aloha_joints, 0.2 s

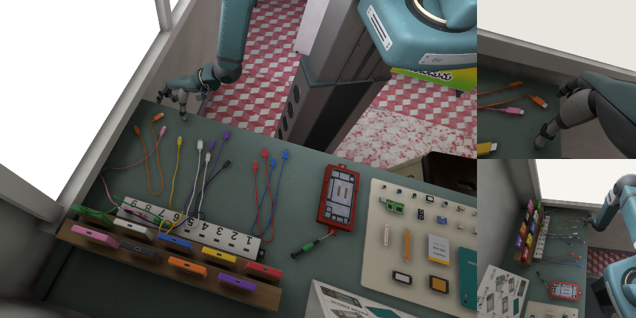R joints 107 83 93 -45 36, -73 -549 827, 26 -37 -89, -70 -71 9, 58, tips 15 -4 124, 15 96 126, 6 43 74. Torso joints 863. Base. Camera 497 -503 1599, -43 15 -89, 18 98 7
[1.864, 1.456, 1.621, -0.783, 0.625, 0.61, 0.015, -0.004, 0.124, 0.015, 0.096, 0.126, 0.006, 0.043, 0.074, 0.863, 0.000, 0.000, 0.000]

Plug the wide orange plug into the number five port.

[1.869, 1.466, 1.592, -0.765, 0.622, 0.50, 0.015, 0.003, 0.125, 0.015, 0.086, 0.120, 0.006, 0.044, 0.074, 0.863, 0.000, 0.000, 0.000]
